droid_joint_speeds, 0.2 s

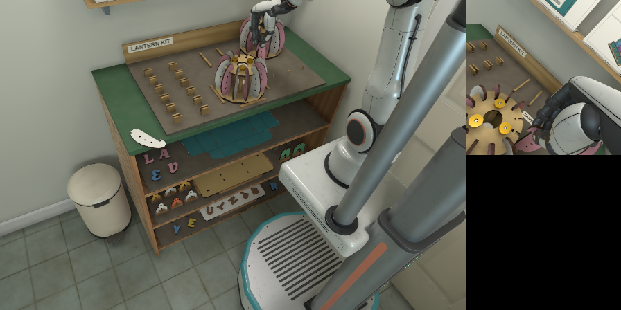R joints 10 8 111 20 33 -50, 653 -34 1049, 3 0 -100, 98 19 3, 0, tips 22 55 176, 34 75 178, 9 76 178, -15 61 80, -31 59 72. Torso joints 530. Base. Camera -265 678 1699, 54 -37 -75, -50 -86 7

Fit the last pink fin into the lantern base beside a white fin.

[-0.03, -0.04, 0.06, 0.01, -0.02, 0.00, 1.00, 0.000, 0.006, -0.003, 0.000, 0.000, 0.000, 0.000, -0.006, -0.001, 0.000, 0.000, 0.000, 0.000, 0.000, 0.000, 0.000, 0.000, 0.000, 0.00]
